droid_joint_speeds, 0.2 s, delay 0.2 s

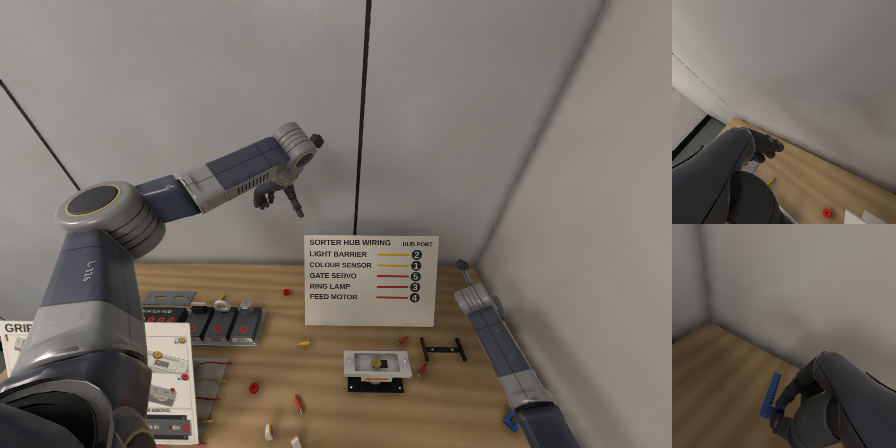R joints 27 38 -48 63 -11 -70 99, 642 -295 88, 36 12 -93, 33 -94 1, 0, tips 15 37 124, 16 57 125, 6 44 63, -10 42 56, -22 42 51. L joints 33 99 -84 67 60 -98 101, 636 285 383, 13 -8 -99, -36 -93 3, 96, tips 15 12 123, 21 -106 124, 4 -106 125, -13 -107 122, -28 -104 102. Torso joints 700. Base. Camera 119 19 755, 77 18 -61, 22 -98 0

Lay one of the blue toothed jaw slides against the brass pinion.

[0.00, 0.00, 0.00, 0.00, 0.00, 0.00, 0.00, 1.00, 0.000, 0.000, 0.000, 0.000, 0.000, 0.000, 0.000, 0.000, 0.000, 0.000, 0.000, 0.000, 0.000, 0.000, 0.000, 0.00, 0.00, 0.00, 0.00, 0.00, 0.00, 0.00, 0.00, 0.000, 0.000, 0.000, 0.000, 0.000, 0.000, 0.000, 0.000, 0.000, 0.000, 0.000, 0.000, 0.000, 0.000, 0.000, 0.000, 0.000, 0.000, 0.00]
